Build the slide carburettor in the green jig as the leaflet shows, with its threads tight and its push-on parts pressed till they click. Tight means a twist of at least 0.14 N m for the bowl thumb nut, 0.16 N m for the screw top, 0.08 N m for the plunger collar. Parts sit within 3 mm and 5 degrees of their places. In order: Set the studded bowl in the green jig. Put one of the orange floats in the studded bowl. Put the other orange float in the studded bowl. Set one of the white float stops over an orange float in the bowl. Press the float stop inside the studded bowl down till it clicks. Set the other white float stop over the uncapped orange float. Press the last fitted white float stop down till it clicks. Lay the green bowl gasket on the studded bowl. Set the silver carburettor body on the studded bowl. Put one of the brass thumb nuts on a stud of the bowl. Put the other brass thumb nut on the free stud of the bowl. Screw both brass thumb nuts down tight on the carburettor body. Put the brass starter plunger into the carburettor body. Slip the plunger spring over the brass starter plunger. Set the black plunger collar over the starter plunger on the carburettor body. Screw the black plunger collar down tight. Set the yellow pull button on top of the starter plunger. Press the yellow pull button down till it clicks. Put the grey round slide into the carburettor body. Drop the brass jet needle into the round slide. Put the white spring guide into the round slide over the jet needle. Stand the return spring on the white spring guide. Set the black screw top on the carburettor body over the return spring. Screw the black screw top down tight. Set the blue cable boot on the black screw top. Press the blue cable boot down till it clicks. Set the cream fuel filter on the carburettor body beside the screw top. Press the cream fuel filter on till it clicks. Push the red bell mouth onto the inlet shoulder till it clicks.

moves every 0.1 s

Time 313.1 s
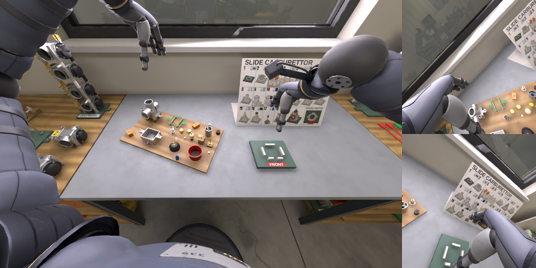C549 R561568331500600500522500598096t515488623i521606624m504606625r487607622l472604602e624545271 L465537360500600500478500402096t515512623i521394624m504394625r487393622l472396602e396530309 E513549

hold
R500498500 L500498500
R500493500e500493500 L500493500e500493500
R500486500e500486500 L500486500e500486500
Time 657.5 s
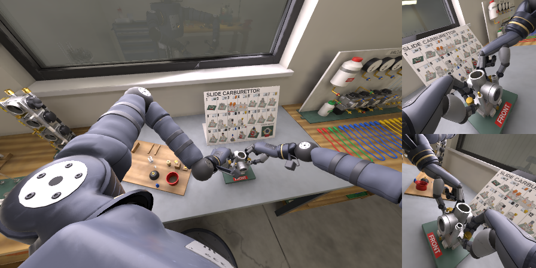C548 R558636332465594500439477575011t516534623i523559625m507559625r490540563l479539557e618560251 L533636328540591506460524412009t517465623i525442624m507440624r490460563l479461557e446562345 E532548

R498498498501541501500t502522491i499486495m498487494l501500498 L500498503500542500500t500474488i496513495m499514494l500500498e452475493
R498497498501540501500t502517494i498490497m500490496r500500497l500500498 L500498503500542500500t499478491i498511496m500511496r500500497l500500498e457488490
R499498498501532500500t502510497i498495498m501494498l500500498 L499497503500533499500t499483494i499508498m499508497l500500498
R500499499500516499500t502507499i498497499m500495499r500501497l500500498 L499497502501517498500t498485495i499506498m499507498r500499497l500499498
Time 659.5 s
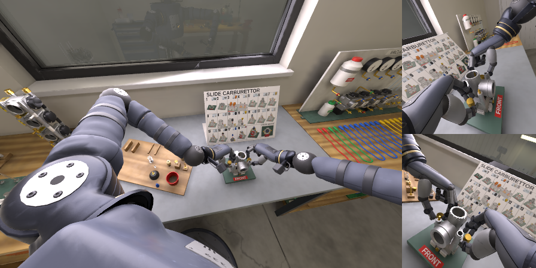C548 R557634333465593511461475589017t516529624i524560625m506561625r490543558l478541553e619552251 L533635328541591495438524426016t516469624i524438625m506437625r490457556l478459551e431563342 E532548

R502501502500457499500 L500500497500457500500t500502500
R502502502499456500500 L501501497500456500500e557538500
R499501502499455500500t499500500i500504500m500503500r500498503l500500502 L502501497500455500500t500501500i500499500m500499500r500501502l500501502
R498499501499466501500t499500501r500498504l501497503 L501500497501466501500t500502500i500498500m500499500r500500504l500502505
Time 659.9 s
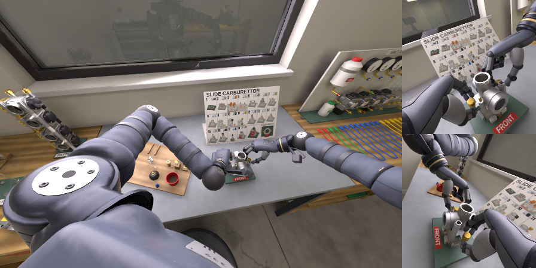C548 R558635333468593486412476542023t515527623i524564625m506565625r490541559l478541554e610565259 L533635328535591522501523403021t516471624i524435625m506434625r490458557l478459552e452579341 E532548

R498499500500484501500m501502500r500499502l501498504 L500500497501484501500r500501504l500501504
R499498499500496500500r500500502l501500503 Lr500503504
R499499498r500500502l500501503 Lr500503504l501500502
Ri500501500r500499505l501500503 L501500500500500500500t500501500r500501505l501501504
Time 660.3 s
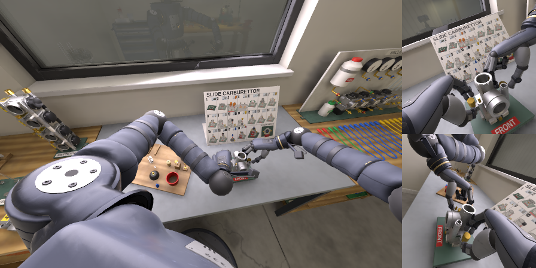C548 R558635332468593483410476535024t515527624i524565625m507566625r490541563l478540558e606567264 L533635328532591526508524403024t515472624i524434625m506434625r490460563l478460556e458584340 E532548

R499500500500495500500t500505500i500496500m500496500 L501500500500495500500t500497500i500503500m500504500r500500504
R499500501500488500500 L501500499500489500500e517506496
R498500501500485500500m500496500 L502500497500486500500i500504500m500505500e536483504
R500501500500500500500i499500500m500499500 L500500501500500500500t499498500i500504500e524462512
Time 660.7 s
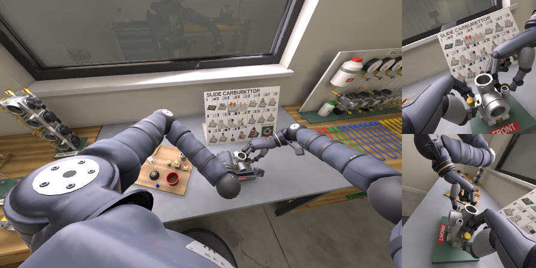C548 R558635332471593479406476522017t515530625i524562625m507562625r490540566l479539560e600568268 L534635327529591530521524405017t516470624i524437625m506438625r490460566l479461559e466583339 E532548

R501501499500521500500t502517494i498494498m499494497r500501498l500500498 L499499504501520500500t499498500i500499500m500499500e491458516
R502499497500536500500t504533485i498486494m499487493r500500497 L497500503500535500500t500502500i500499500m500501500e459464514
R500498496500544500500t505536481i497481492m499484491l501500497 L497499502499543500500t501485496i498507498m499508497r500500499l500500499e438468509
R499498497500545500500t506535481i497480491m499484492r500500497 L497499502499545500500t504465484i497518493m499518491r500500497l500500498e429475501
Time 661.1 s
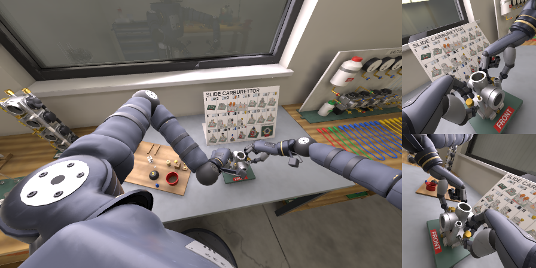C548 R558635332464593496430476567010t514536623i523562625m506560623r490540563l479539557e614563255 L533636328539591511472524407012t516468623i523441624m506440625r490460565l479461559e453567345 E532548

R498498497500543500500t506535481i496479491m499484492r500500497l501500498 L497499503500544500500t507451469i496526488m498525485l501500497
R497498498501541500500t506534482l500500498 L499498504501543500500t505456472i497520490m499523486r500500497e452471494
R496498498501541501500t505531484i497480492m501488494r500500497l500500498 L500498504500542499500t503460476i497519491m498522488r500500497l501499497e464475493
R498498498501536500500t504526488i499484494m501491496l500500498e485463519 L500498503500536499500t500465481i499517493m499519491r500500497e474486494
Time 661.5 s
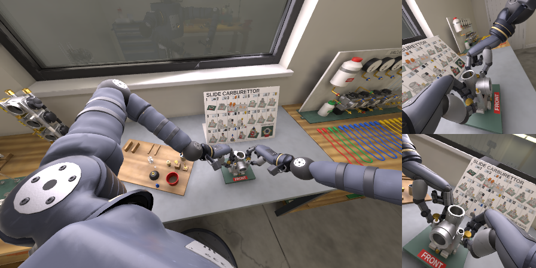C548 R557635332467593517480476595009t514536623i522563625m505558623r490540560l479540555e618548252 L533636328538591487424523440008t520465623i521442624m506442623r490460561l479460555e432557343 E532548

R500499499500521499500t504523490i500486495m501493497r500501497l500501498 L499498502500521499500t498469484i500515494m500515493r500500497l500500498
Rt503520491i499487495m501494497l500501498 L500497501500508499500t496474488i499511496m500512495r500500497l500500498
Rt503518493m501495497r500501498l500501498 Lt494482493i498506498m501509497l500500498
Rt501509497i498490497m501498499r500501498l500501498 L500498500t492488496i499503499m499506498r500499498l500499498
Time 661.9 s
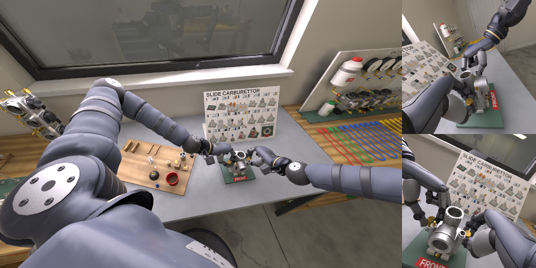C548 R558635331471593520492476597010t515536623i524563625m506559623r490541557l478541552e615543255 L533635328537591482417524450008t519465623i523444624m506441625r490460558l479460553e429555342 E532548

Rt501508498i498491497 Lt492493498i500499500m500504499r500499498
Rt501509497r500501499l500501499 Lt493494498i500497501m500504498l500499499
R499499500501499500500t501508497i498493497m500498499 L500499501500499500500t497496499m500503499
R500500500500495500500t500503499i500498499m500499500 L500499501500496500500t500498499i500501499m500502499r500500501
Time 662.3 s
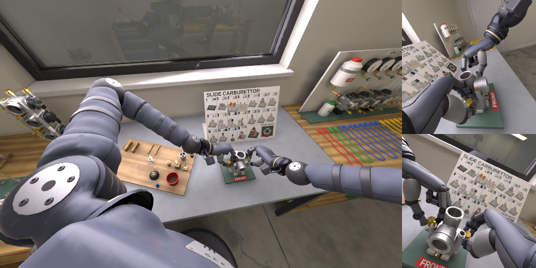C548 R558635332471593520490476597012t515535623i524563625m506559623r490542556l478542551e615543255 L533635328537591482418524449013t515468624i523441625m506439626r490459557l478459552e429555342 E532548

R500500501500490500500t500499500i500501500m500501500r500499500l500499500 L500500500501490500500t502500500i500502499m499500500l500501501
R499499502500477501500t500498500i500502500m500502500 L500500499501477500500t502501499i500500499m500498499e501524498
R499499503500465501500t500498500i500504500m500504500 L499500497500465500500t501501500i500498500m500497500e508537498
R502500503500459500500i500502500 L499500496499459500500t500502499i500497500m500495500
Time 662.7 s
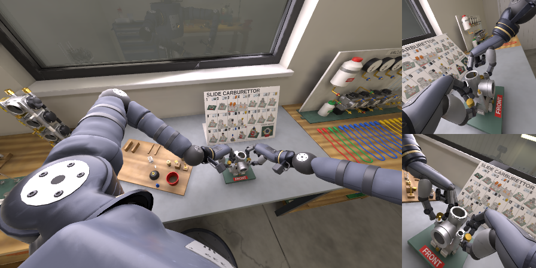C548 R557635332465593507455476586019t515530624i524566625m506562624r491541556l478541551e619552251 L533635328541591498442524422017t517470624i524439624m506437625r491460558l478460552e431564342 E532548

R503501502500458500500m500501500 L500500497500457500500t499503500i500495500m500496500r500500503l500500502
R502501502500457500500 L501501498501456501500i500494501r500501504l500500503e555541500
R499501503500455500500t500500499r500500501l500500501 L501501498500455501500t499502501
R498500502500464501500t500498501m500502501r500498503l501498502 L501500497501464500500i500498501e550533491
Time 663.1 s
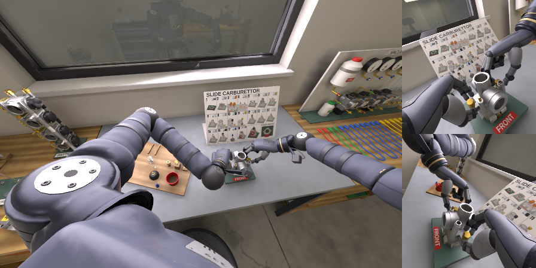C548 R558635333467594486413476543019t515531623i524566625m506563624r491541557l478541551e611566259 L533635328535591522499523403025t516473624i524433625m506434625r491460562l478460555e450581341 E532548

R498499500499482501500t500497501r500500505l501499505 L500500498501482500500r500500502l501500502
Rm500502501r500500504
Ri500501501m500502501r500500503l500500503 Lr500500502
Rr500500502l500500502 Lr500500502l500500502
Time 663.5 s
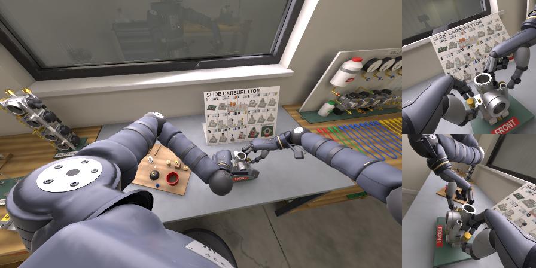C548 R558635333468593483410476535022t515528624i524566625m506565625r491540562l478540556e606568264 L533635328533591526508524403025t516473624i524433625m506434625r491460564l479460557e457585339 E532548

Rr500500502
Rl500500502 L500500500l500500502
R500501499r500500502 Lr499499501
Ll500501501
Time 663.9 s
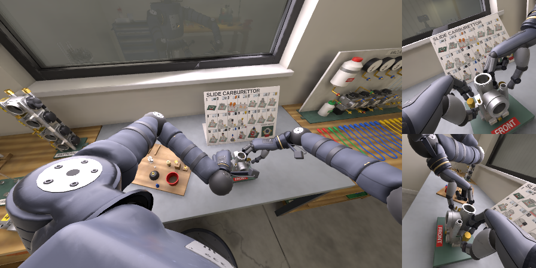C548 R558635332468593483410476535023t515528624i524566626m506566625r491540564l478539558e606568264 L533635328533591526508524403025t516473624i524434625m506434625r490460565l479460559e457585339 E532548

Ri499501500l501500500
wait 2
R499500500500496500500t500504500i500494500m500495500r499500502l500500502 L500500500500496500500t499495500i500505500m501505500
R499500500500492500500 L500500499500492500500
R499500501500491500500t500504500i501494500m500495500 L501500498500491500500t500495500i500505500
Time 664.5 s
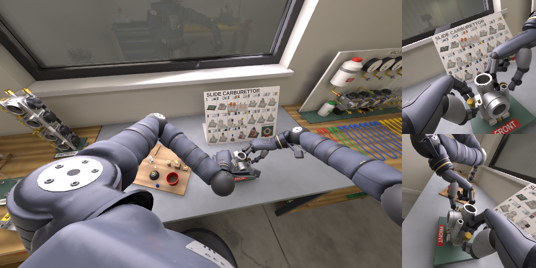C548 R558635332469593481408476532019t515530624i523564626m506564625r490540565l479539559e603568265 L533635328532591527512524404020t515471625i524436625m506436625r490460566l478461560e459587338 E532548

R500500501500491500500t500504500i500494499m500495500 L503501496499492500500t500495500i500505500m500505500e520497500
R499500501500491500500t500499500i500493500m501500500 L505502493498492500500t500495500i500501500m499500500e543462511
R499500500500493500500t500503499i500497499m500498499 L500500499500492500500t500497499i499502499m500501499e550440514
R500501499500498500500t500514495i499495497m500495497r500501498l500500498 L497499503501497501500t501489496i498507497m500507497r500500498l501500498e529455509
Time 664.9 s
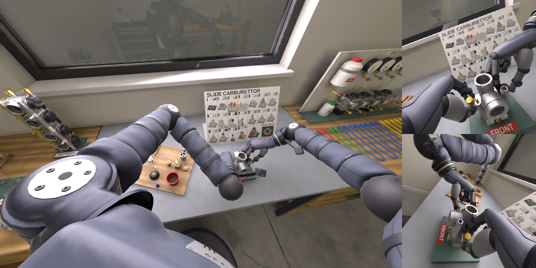C548 R558635332472593477405476519015t516530625i524557626m507561625r490540566l479539560e598569269 L534636326528591530525523406014t515466625i524438626m506437626r490460566l478461560e474575341 E532548

R501501499500507500500t502525491i498492496m499490495r500500497 L497499503501506501500t502480492i498512496m500511495r500500497e502478506
R500500499500520499500t501518494i498493497m499492496l501500497 L497499502500520501500t502477490m499511495l501499497e475489508
R500499498500530500500i498492497m499491496r500500497e541486467 L497499503500530500500t502477491i498511496m499510496r500500497e453494509
R501499498501534500500t501519493i498491497m500490496r500500497l501501497 L497499502500534500500t502477491i498511496m499510496r500500497l501500497e438496507
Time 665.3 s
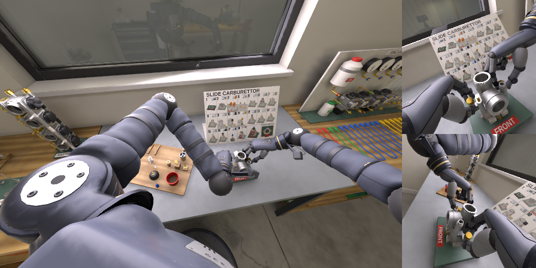C548 R557636332467593485412476541011t516534624i524558625m506560625r490540563l479540557e608566262 L533636328534591523501524403011t516465624i524439625m506439625r490460563l479460557e466568344 E532548

R501499498500535500500t501522492i498490496m500489495 L498499502500535500500i498512496l500500498e437492503
R501499498500536500500t501523491i498489496m500488495r500500497l500500498 L498499503500536500500r500500497l500500498e439485499
R500499498501536500500t501521492i498490496m499489495l500500498 L499499503500536499500l500500498e442484495
R499499499501535500500m499488495r500501497l500500498 L499499503500536499500t501477490m500512495r500499497l500499498e445487491
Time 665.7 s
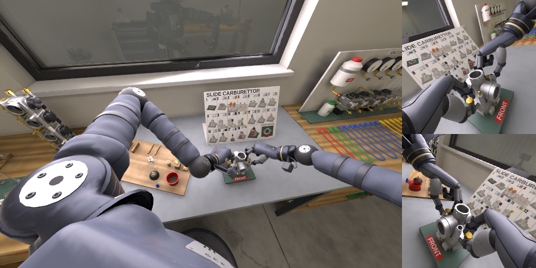C548 R557636332465593503444476579010t515534624i524557625m506561625r490540560l479540554e619558250 L533636328540591503454524414010t516465624i524441625m506439625r490460559l479460554e441563344 E532548

R499499499500534501500t502522491r500501497l500501498 L499498503500536499500
R499499499500533501500m500487494l500501498 L499498503500534499500
R500499499501528500500r500501498l500501498 L500498503501528499500r500499498l500499498
R501499499501516499500 L500498502501516500500
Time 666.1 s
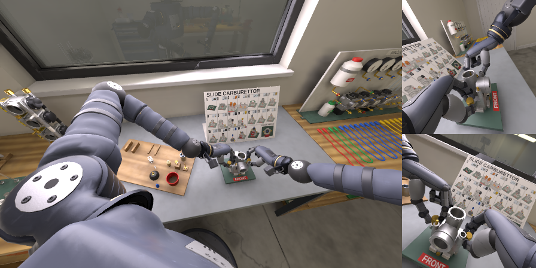C548 R557636331468593519486476596010t515534623i523557625m506561625r490541557l478541552e617545254 L533636328538591485420524445010t516465624i525441625m506439625r490459557l478459552e429557341 E532548

Rt502520493m499488495r500501499
Rt502518493i499492497m499489495r500502499 Lt501477491r500498499
Rt501516495i499493498m499490496
Rt502519493i498492497m500489495
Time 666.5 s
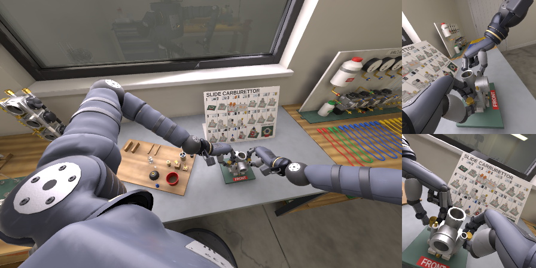C548 R557636331470593520490476597010t515534624i524557625m506561625r490543556l478542551e615544255 L533636328537591483418524449010t516464624i525440625m506439625r490457556l478459551e428556342 E532548

R500499501500499500500t501511496i499495498m500493497 L499499499500499499500t500486495i498507498m500507497
R501499500500497500500t500502499i500499499m500499499r500499500 L499499499500497499500t500498499i500501499m500501499r500501500
R501499500500493500500t500499500i500501500m500501500 L500499499500493500500t500501500i500499500m500499500
R500499501500486500500t500498500i500503500m500503500 L500499499500487500500t500503500i500497500m500498500
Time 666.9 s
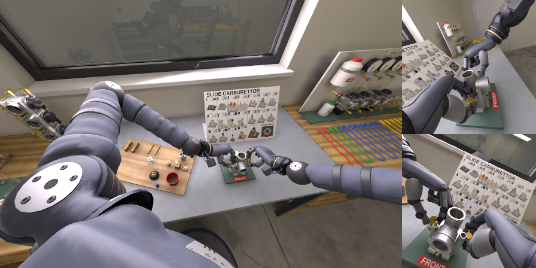C548 R557636331469593519485476596013t516532624i524558625m506561625r490542556l478542551e616545254 L533636328538591485420524444012t515466624i525440625m506437625r490458556l478459551e428558341 E532548

R500499501500478500500t500497500i500504500m500504500 L500499498500478500500t500503500i500496500m500497500
R501500502500468500500m500504500 L500500497500468500500t500505500i500494500m500495500r500501502l500501501e515531500
R502501502500462500500t500498500m500502500 L500501496500461500500t500505500i499495500m500497500r500501504
R503502502500459500500 L500501496500459500500i499497500r500501507l501502505e544538502
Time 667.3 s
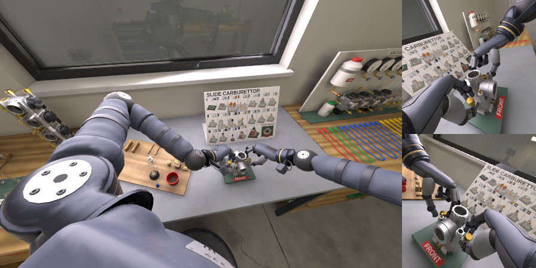C548 R557635332465593507452476585020t516529624i524562625m506565625r490542556l478542551e619558250 L533635328541591499445524420021t515470624i525435625m506433625r490458557l478459551e435569342 E532548

R501500502500458501500 L501500497500458500500r500501506l501501504e555537500
R499500502500459501500i500502500r500500503l500499501 L502500498500459500500i500501500r500501503l501502504
R498499501499465500500i500503500r500499503l501498505 L501500497500465501500r500500502l500500504
R498499500499480500500r500498507l500499504 L500500497501480501500r500500502
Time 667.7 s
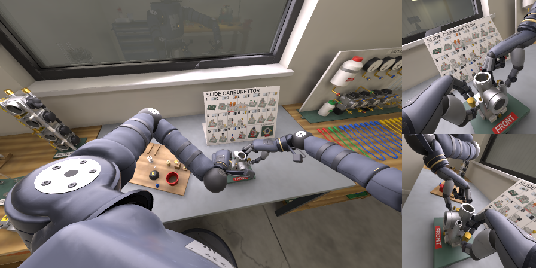C548 R558635332468593485411476539022t516528624i524564625m506566625r490542558l478540553e607568262 L533635327534591523504523403025t515473624i524433625m506433625r490460563l479461557e455584340 E532548

Rl500499503 Ll500499503
R499499498500499500500i500502501l500500502 Lr500500502
R499499499i500502501r500500502 L501500500500500500500
Ri500503501r500500502l501500502 L501500500
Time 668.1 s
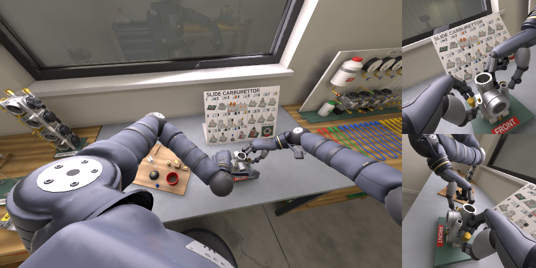C548 R558635332468593482409475534022t516528624i523564625m506566625r490540563l478540556e605568264 L533635327532591526509524403024t515473624i524433625m506433625r490460566l478461560e458586339 E532548

hold
R499500500500499500500t499504500i500496500m500495500r500500502l501499503 L500500500500499500500t500497501i500505500m500505500
R499500500500496500500 L500500499500495500500e507501499
R499500500500492500500i500495500m500495500 L500500499500492500500t500496500i500505500m500505500
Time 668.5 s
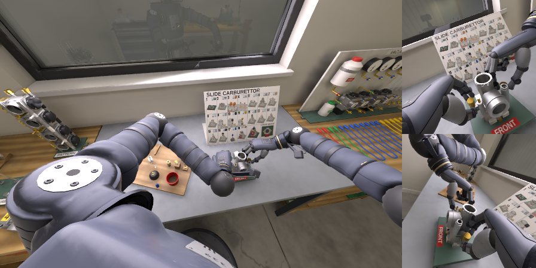C548 R557635332469593481408475531018t515530624i524562625m506562625r490540566l479539559e604569265 L533635327531591527513524404019t515471625i524437626m506436625r490460566l478460560e459586339 E532548

R500500501500491499500t500498500i500495500m500495500 L501500499500491500500t500495500i499501500m500505500
R500501501500490499500i500495500m500495500 L505501495498492499500t500495500m500505500e530481506
R500500500500491500500i500499500m500498500 L502500497499492500500t500495500m500501500e549445515
R501500499500497500500t501511498i499496498m500497498r500500499l500501499 L499498502501496501500t500493497i499507498m500505497r500500499l500500499e537448512
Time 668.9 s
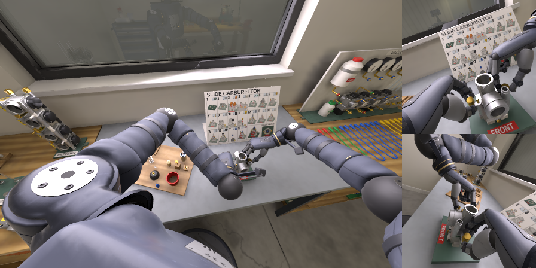C548 R558635332472593477405476518016t515527624i524558626m506557625r490540566l479539560e598570269 L534635326529591530524523406014t515466625i524436626m506438627r490460566l478460560e472577341 E532548

R502500499500504500500t502521494i499493497m500494496r500500497l500500498 L498499503501503501500t501484494i499512497m500510495r500500497l500500497
R501500499500516500500t503527491i498488495m499490495l501500497 L498499501500516501500t502479491i499512496m499511495l501500497e484487506
R499500498500527500500t502523491i497486494m499489494r500500497l501500497 L497499502500527500500t501483494i499509497m499508497r500500497e460491509
R500499497500534500500m499488495r500500497 L497499503500533500500r500500497l501499498e444492508
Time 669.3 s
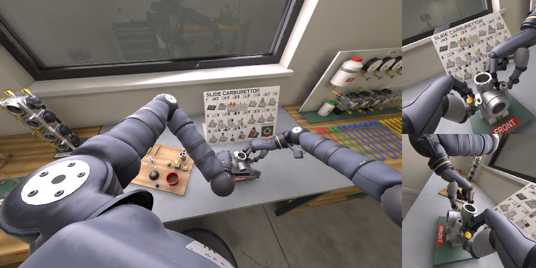C548 R558636332468593484411476538011t515533624i524559625m506558625r491540563l479539557e607568262 L533636327533591524505524403011t516466624i524439625m506440625r491460563l479460557e467569344 E532548

R500499497500535500500i497486495l500500498 L498499502500535500500t502482493i498509497m500508496l500500498e439491504
R500499497500535501500r500500497l500500498 L499499502500536500500t502479492i498510497m500510496r499500497l500500498e439485501
R500499497501535501500t503523492l500500498 L499499502500536499500t502477490i497512496m500511495r499500497l500500498e441485496
R499499498501536500500r500500497l500501498 L499498503500536499500t502480492i498510496m500509496l500499498
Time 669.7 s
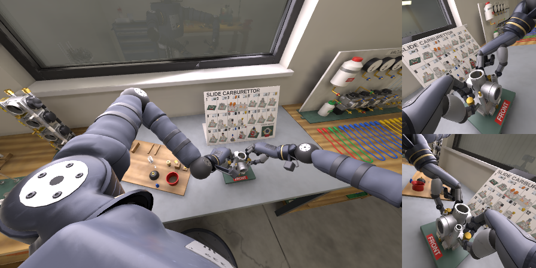C548 R558636332464593499436476573011t514532624i523558625m506557625r491540560l479539554e619561250 L533636328540592507462523410011t516465624i524439625m506440625r490460560l479460555e442564344 E532548

R498499498500535500500 L500498502500535499500t502478491i498511496m500510495r500499498l500499498e455486491
R497499498500533501500e488456518 L500498502500534499500t502477491i498512496r500499498l500499498
R498500499501530500500r499501499l500501498e486468518 L500498503500531499500t502480493i498510497m500509497l500499498e480487495
R499500499500519499500 L500499503500519499500t502478491i498511496m500509496r500499499
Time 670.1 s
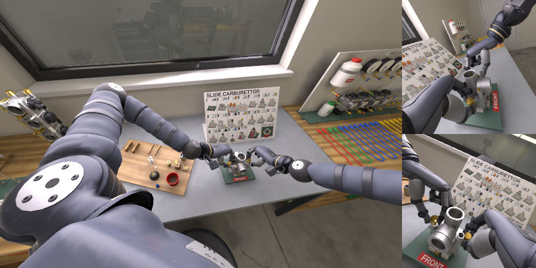C548 R557636332468593519484475596010t513532624i523557625m506557625r491540558l479540552e617546254 L533636328538591485421524444011t516466624i524440625m506440625r490459557l478459552e429558341 E532548

Lt502476490m500510496
Rt505524491m500489494r500501499l500501499 L500498499500501500500t501480492i498510496m500509496r500498499
Lt501484494i498508497m500507497
R499500500 Lt501483494i498509497
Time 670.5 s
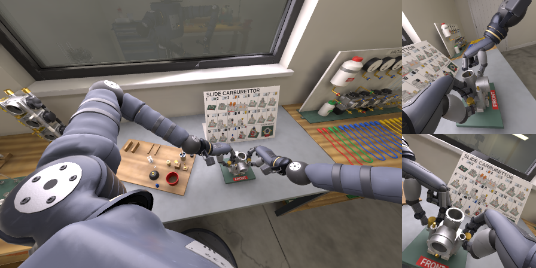C548 R557635331470593520490476597011t514532624i523557625m506557625r490541557l478542551e615543255 L533635328537591483418524449011t516466624i524439625m506440625r490457556l478458551e428557341 E532548

R499500500t503518494i498490496m500492496r500501500 Lt501486495i499507497m500506497
R499500500500498500500t501506499i499497499m500497499r499500500 L500499500500498500500t500495498i500503499m500502499
R499500500500495500500t500499500i500501500m500501500r500499500 L500499499500495500500t500501500i500499500m500499500
R499500500501489500500t500498500i500502500m500502500r500499500 L500499499500488500500t500502500i500498500m500498500
R499500501501481500500t500497500i500503500m500503500 L500499498500481500500t500502500i500496500m500497500
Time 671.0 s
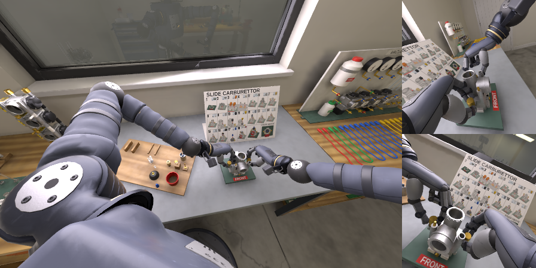C548 R557635332469593518482476595015t514530624i524559626m506560625r490541557l478542551e617545254 L533635328538591486422524442015t515468624i524438625m506438625r490457556l478458551e428558341 E532548

R500500502500471500500t500496500i500504500m500503500 L500500497500471500500t500503500i500495500m500496500
R502500502500463500500t501496500i500506500m500506500r500500502l500500503 L500500496500463500500t500504500m500496500r500500503l500502504
R504501502500459500500m500505500r500500505l500499503 L500501496500458500500r500503506l500501503
R503501502500458500500t501501500m500503500l501498506 L501501497500458500500r500501504l501502506
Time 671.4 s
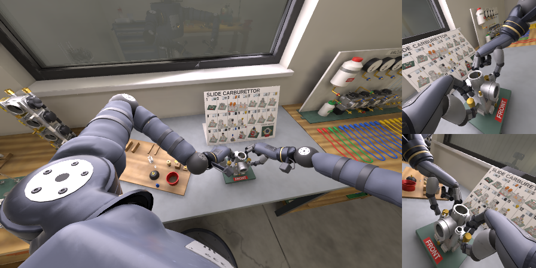C548 R557635332465594503444476579023t514526624i523564626m506564625r490541558l478542552e619561251 L533635328541591503453524415023t515471624i524433625m506434625r490457557l478459553e438571342 E532548

R499500502499459501500l500499503 L501501497500459500500r500502506l501500503
R498499502499462501500r500501504 L501501497501461501500r500501505l500500503e554538490
R498498501500475500500l500500502 L500501497501475501500l500500502
R499499499500490500500r500500502 L501500498501490501500
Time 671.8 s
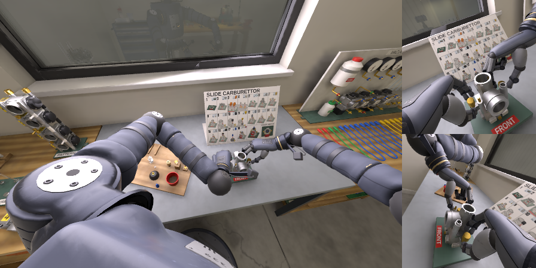C548 R557635332468593484410475537024t515527624i523566625m506566625r490541563l478540556e606568263 L533635327533591524506524403024t515472624i524433625m506434625r490460565l478460557e457585339 E532548

Rr500500502
Rl500500501 L500500499500500500500r500500501l501500501
Ri501501500r500499501l500500501
Rt500503500i501497500m500497500r500499501l501499502 Lt500498500i500504500m500503500
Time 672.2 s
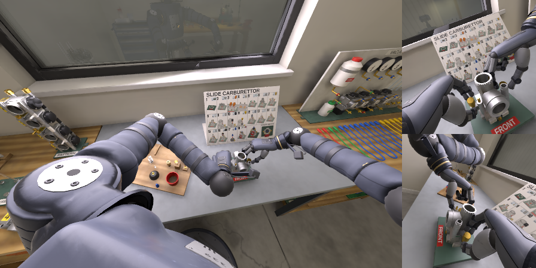C548 R558635332468593483409475534023t515527624i523565625m506566625r490541566l478540558e605568264 L533635327532591526509524403024t515472624i524433625m506434625r490460566l479460559e458586339 E532548

R499500500500497500500t500505500i501496500m500495500 L500499500500497500500t500496500i500505500m500505500
R499500500500493500500i500496500m500495500 L500499499500493500500i500505500l500501501
R500500501500492500500t500499500i500495500m500495500 L501500499500492500500t500497500i500506500m500505500
R500500501500492499500i500495500m500495500 L502501498499492500500t500497501i499501500m500505500e516499499
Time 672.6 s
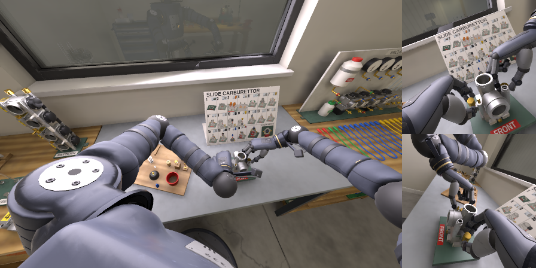C548 R557635332469593481407475528016t514530624i524561625m506561625r490540566l479539560e602569266 L533635327530591528516524404017t515469624i524437626m506438625r490460566l479461560e460588338 E532548

R500500500500491499500i500499500m500495500 L506501494498493499500m500502500e538467510
R500500500500492500500i500501500m500494500 L502500498500493500500t500500499i499503499e551438516
R501500500500498500500m500494500 L498499503501497501500t501491497i499510498m500507497r500499498l500499498e533449511
R502500499500506500500t501508498i499496499m500498498 L498499503501504501500t502482493i498514496m500512495r500500497l501500497e507474506
